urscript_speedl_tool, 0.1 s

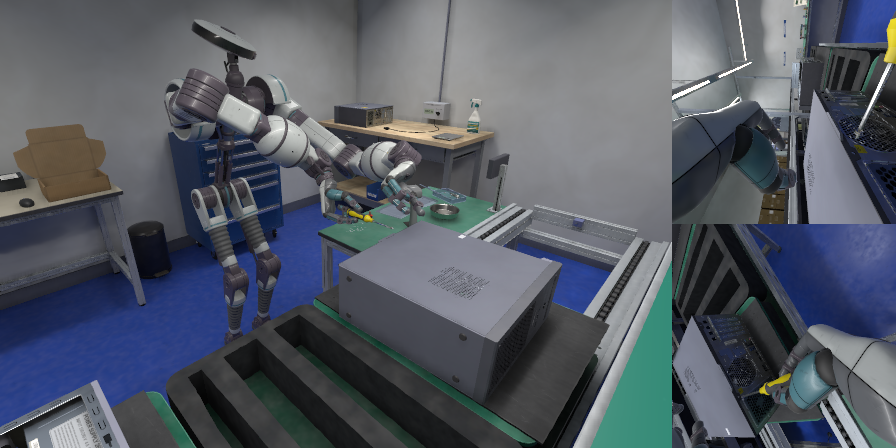R 60 479 1132, 82 15 -55, -35 89 -28, 7, tips 23 38 153, 25 75 155, 9 56 79. L 207 387 950, 39 48 -79, 75 33 57, 24, tips 21 -27 153, 22 -89 155, 9 -54 93. Base. Camera 1496, 0 41 91, 100 1 0

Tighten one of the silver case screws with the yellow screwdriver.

speedl(in_tool([0.004, 0.006, 0.014, 0.02, -0.01, 0.10]), a=5) # right
rq_move(255) # right
set_thumb([0.000, 0.000, 0.000]) # right
set_index([0.000, 0.000, 0.000]) # right
set_middle([0.000, 0.000, 0.000]) # right
speedl(in_tool([0.000, 0.000, 0.000, 0.00, 0.00, 0.00]), a=5) # left
rq_move(204) # left
set_thumb([0.000, 0.000, 0.000]) # left
set_index([0.000, 0.000, 0.000]) # left
set_middle([0.000, 0.000, 0.000]) # left
set_base([0.000, 0.000, 0.00])
